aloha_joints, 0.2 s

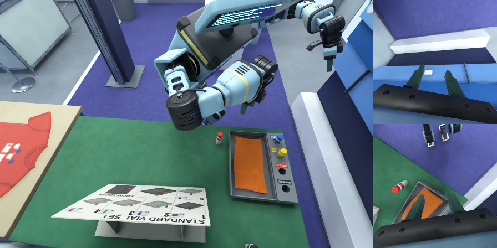R joints 148 41 -95 122 113 -91 85, 401 -152 165, 1 -1 -100, 9 100 -1, 52. L joints 143 68 -100 110 -103 80 -122, 563 393 148, 46 12 -88, -26 97 0, 52. Torso joints 331. Base. Camera 553 -662 760, -41 38 -83, 72 69 -4
[2.494, 1.188, -1.741, 1.922, -1.804, 1.403, -2.134, 0.47, 2.591, 0.719, -1.657, 2.131, 1.971, -1.580, 1.486, 0.47, 0.331, 0.000, 0.000, 0.000]

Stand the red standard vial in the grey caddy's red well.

[2.493, 1.187, -1.741, 1.921, -1.805, 1.403, -2.133, 0.47, 2.593, 0.722, -1.624, 2.180, 2.000, -1.588, 1.426, 0.47, 0.331, 0.000, 0.000, 0.000]
